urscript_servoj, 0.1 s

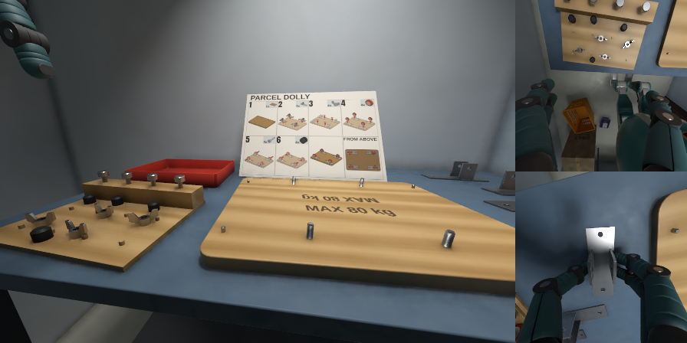R joints 93 105 -78 117 98 -73 -47, 419 -402 36, 1 1 -100, 15 99 1, 28, tips 0 -22 145, 12 24 146, -12 23 146. L joints 108 104 -52 133 -58 99 -30, 328 292 209, 0 0 -100, 0 -100 0, 126, tips 0 75 145, 12 -74 147, -12 -74 147. Torso joints 398. Base. Camera 190 12 154, 96 12 -25, 13 -99 0
servoj([1.6227, 1.8279, -1.3604, 2.0410, 1.7186, -1.2696, -0.8248]) # right
rq_move(198) # right
set_thumb([0.000, -0.022, 0.145]) # right
set_index([0.012, 0.024, 0.146]) # right
set_middle([-0.012, 0.023, 0.146]) # right
servoj([1.8895, 1.8208, -0.9119, 2.3293, -1.0193, 1.7365, -0.5150]) # left
rq_move(0) # left
set_thumb([0.000, 0.075, 0.145]) # left
set_index([0.012, -0.074, 0.147]) # left
set_middle([-0.012, -0.074, 0.147]) # left
set_torso([0.398])
set_base([0.000, 0.000, 0.0000])

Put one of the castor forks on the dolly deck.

servoj([1.6233, 1.8277, -1.3598, 2.0415, 1.7184, -1.2706, -0.8238]) # right
rq_move(228) # right
set_thumb([0.000, 0.007, 0.130]) # right
set_index([0.012, -0.001, 0.137]) # right
set_middle([-0.012, -0.002, 0.137]) # right
